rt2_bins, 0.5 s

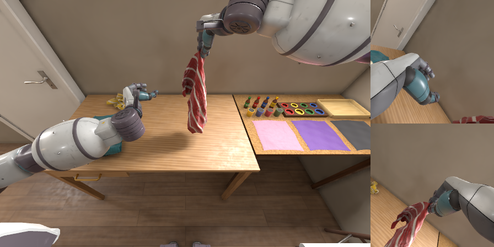R 671 -72 1330, 36 7 -93, 91 20 37, 0, tips 22 53 154, 32 66 156, 6 60 154. L 637 169 1177, 83 -49 -28, -51 -86 -2, 50, tips 21 -22 153, 30 -93 155, 6 -93 154. Base. Head 0 49. Camera 107 0 1545, 66 0 -75, 0 -100 0

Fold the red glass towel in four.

0 128 128 128 128 128 128 255 128 128 128 128 128 128 128 128 128 119 88 124 133 143 117 147 128 128 128 128 128 128 128 128 128 128 128 128 128 128
